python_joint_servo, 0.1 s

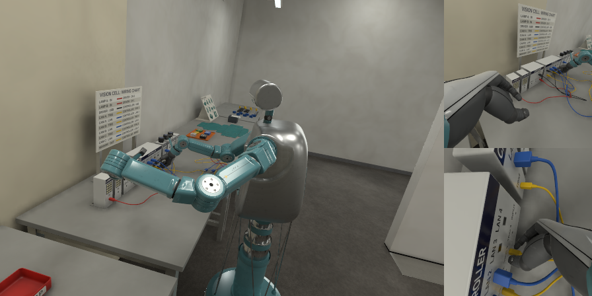R joints 48 15 -31 75 26 -73 147, 671 -149 47, 66 61 -44, -2 -57 -82, 8, tips 13 31 124, 15 65 125, 6 44 66. L joints 61 64 -33 67 116 -83 -10, 515 401 232, -23 -63 -74, -94 34 0, 12, tips 15 -28 125, 15 -66 125, 6 -43 74. Torso joints 297. Base. Camera 53 1210 694, 16 -94 -31, -97 -22 14
right.servo_j([0.837, 0.258, -0.536, 1.311, 0.446, -1.271, 2.559])
right.gripper.move(0.008)
right.move_thumb(0.013, 0.031, 0.124)
right.move_index(0.015, 0.065, 0.125)
right.move_middle(0.006, 0.044, 0.066)
left.servo_j([1.067, 1.116, -0.571, 1.161, 2.017, -1.455, -0.173])
left.gripper.move(0.012)
left.move_thumb(0.015, -0.028, 0.125)
left.move_index(0.015, -0.066, 0.125)
left.move_middle(0.006, -0.043, 0.074)
torso.move(0.297)
base.move(0.000, 0.000, 0.000)

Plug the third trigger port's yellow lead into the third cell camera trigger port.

right.servo_j([0.837, 0.260, -0.536, 1.313, 0.446, -1.272, 2.559])
right.gripper.move(0.010)
right.move_thumb(0.014, 0.030, 0.124)
right.move_index(0.015, 0.064, 0.125)
right.move_middle(0.006, 0.045, 0.071)
